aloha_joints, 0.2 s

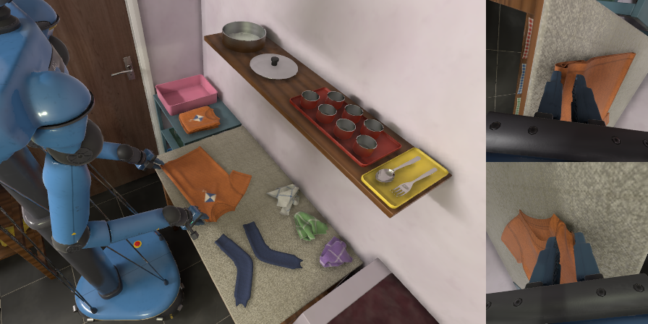R joints 0 -26 100 9 -35 -104, 386 -196 41, 63 9 -78, -77 -12 -63, 23. L joints -19 -33 104 -27 -38 -46, 331 194 41, 62 8 -78, 77 11 63, 18. Torso joints 816. Base. Camera 138 -785 1147, 39 54 -75, 85 -52 7
[-0.338, -0.582, 1.811, -0.478, -0.659, -0.800, 0.19, 0.005, -0.461, 1.750, 0.162, -0.616, -1.824, 0.24, 0.816, 0.000, 0.000, 0.000]

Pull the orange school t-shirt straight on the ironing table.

[-0.367, -0.605, 1.855, -0.482, -0.700, -0.784, 0.25, 0.007, -0.482, 1.800, 0.149, -0.665, -1.812, 0.26, 0.816, 0.000, 0.000, 0.000]
